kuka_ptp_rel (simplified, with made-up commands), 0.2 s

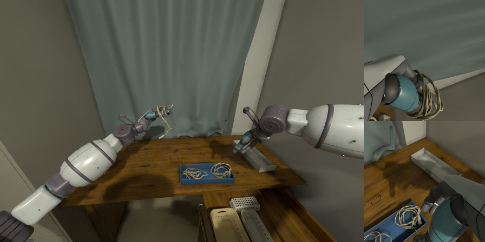R joints 123 66 -107 114 74 -69 114, 700 -299 374, 11 51 -85, 60 -72 -35, 54, tips 21 21 153, 30 93 155, 6 98 154. L joints 65 41 -41 96 136 -16 29, 814 79 549, 0 -95 30, -100 0 0, 0, tips 22 -51 155, 31 -63 155, 6 -58 153. Torso joints 521. Base. Head 0 24. Camera 177 0 770, 91 0 -41, 0 -100 0

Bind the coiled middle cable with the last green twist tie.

R: PTP_REL {A1 -0.21, A2 -0.13, A3 1.72, A4 -0.57, A5 3.87, A6 6.26, A7 -3.89}
R: GRIP(39.4)
R: SET_thumb({thumb_x 0.1, thumb_y 5.5, thumb_z 0.0})
R: SET_index({index_x 0.0, index_y -1.9, index_z 0.1})
R: SET_middle({middle_x 0.0, middle_y -6.9, middle_z 0.1})
L: PTP_REL {A1 0.52, A2 0.41, A3 -0.37, A4 0.22, A5 -0.07, A6 0.13, A7 0.39}
L: GRIP(0.3)
